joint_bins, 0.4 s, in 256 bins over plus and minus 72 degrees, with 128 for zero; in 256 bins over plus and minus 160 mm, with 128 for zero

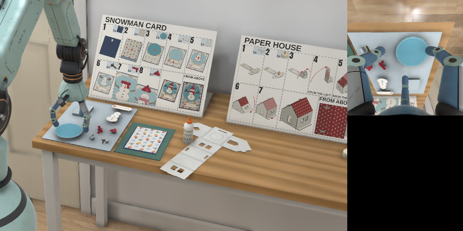R joints -18 35 109 -6 28 -57, 423 146 51, 0 0 -100, 18 98 0, 96, tips 0 -56 146, 49 28 146, -48 28 147. Torso joints 244. Base. Camera -719 -980 1014, 72 47 -50, 57 -82 5

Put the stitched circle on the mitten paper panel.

124 128 130 126 126 133 174 128 128 128 128 128 128 128 128 128 128 128 128 128
